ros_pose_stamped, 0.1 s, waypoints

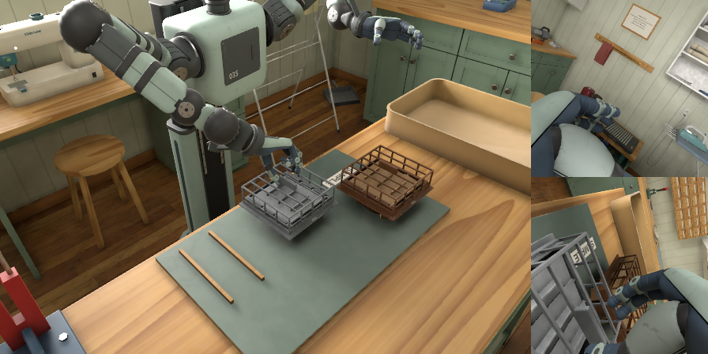R 463 -211 139, 42 10 -90, 9 99 14, 37, tips 13 13 105, 20 64 106, 5 62 105, -8 33 55. L 514 126 351, 70 -71 -12, -71 -70 -5, 81, tips 13 10 103, 18 -89 104, 3 -89 105, -11 -90 102. Base. Camera 928 -780 705, -54 58 -61, 75 66 -3
right_pose: {position: {x: 0.4629, y: -0.2106, z: 0.1388}, orientation: {x: 0.058, y: 0.974, z: 0.062, w: 0.212}}
right_gripper: {position: 0.0375}
right_thumb: {thumb_x: 0.0131, thumb_y: 0.0128, thumb_z: 0.1050}
right_index: {index_x: 0.0203, index_y: 0.0641, index_z: 0.1058}
right_middle: {middle_x: 0.0051, middle_y: 0.0617, middle_z: 0.1055}
right_ring: {ring_x: -0.0083, ring_y: 0.0335, ring_z: 0.0549}
left_pose: {position: {x: 0.5145, y: 0.1258, z: 0.3513}, orientation: {x: 0.684, y: -0.306, z: 0.618, w: 0.239}}
left_gripper: {position: 0.0806}
left_thumb: {thumb_x: 0.0126, thumb_y: 0.0103, thumb_z: 0.1033}
left_index: {index_x: 0.0178, index_y: -0.0890, index_z: 0.1043}
left_middle: {middle_x: 0.0033, middle_y: -0.0895, middle_z: 0.1053}
left_ring: {ring_x: -0.0106, ring_y: -0.0901, ring_z: 0.1021}
base: {forward: 0.0000, left: 0.0000, turn_left: 0.000}

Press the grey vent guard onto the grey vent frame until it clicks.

right_pose: {position: {x: 0.4424, y: -0.2144, z: 0.1732}, orientation: {x: 0.056, y: 0.976, z: 0.066, w: 0.202}}
right_gripper: {position: 0.0324}
right_thumb: {thumb_x: 0.0123, thumb_y: 0.0168, thumb_z: 0.1048}
right_index: {index_x: 0.0203, index_y: 0.0616, index_z: 0.1057}
right_middle: {middle_x: 0.0051, middle_y: 0.0627, middle_z: 0.1055}
right_ring: {ring_x: -0.0083, ring_y: 0.0335, ring_z: 0.0550}
left_pose: {position: {x: 0.5137, y: 0.1263, z: 0.3517}, orientation: {x: 0.683, y: -0.306, z: 0.619, w: 0.239}}
base: {forward: 0.0000, left: -0.0001, turn_left: 0.000}
